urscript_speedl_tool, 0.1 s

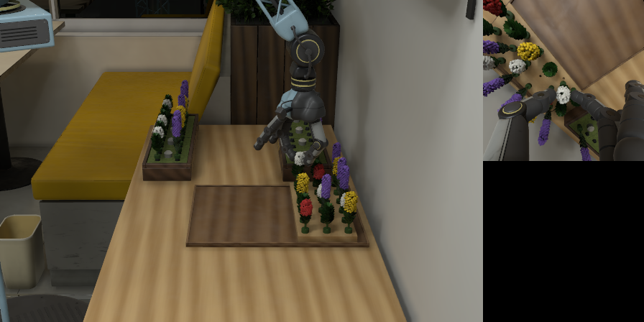R 150 647 1547, 0 100 0, -74 0 67, 25, tips 0 -25 175, 30 114 166, 0 23 177, -30 115 165. Base. Camera 780, 0 39 92, 100 0 0

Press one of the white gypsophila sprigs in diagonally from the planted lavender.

speedl(in_tool([-0.039, 0.036, -0.125, 0.02, -0.01, 0.33]), a=5)
rq_move(239)
set_thumb([0.000, 0.000, 0.000])
set_index([0.000, -0.023, 0.012])
set_middle([0.000, 0.000, 0.000])
set_ring([0.000, -0.024, 0.012])
set_base([0.000, 0.000, 0.00])
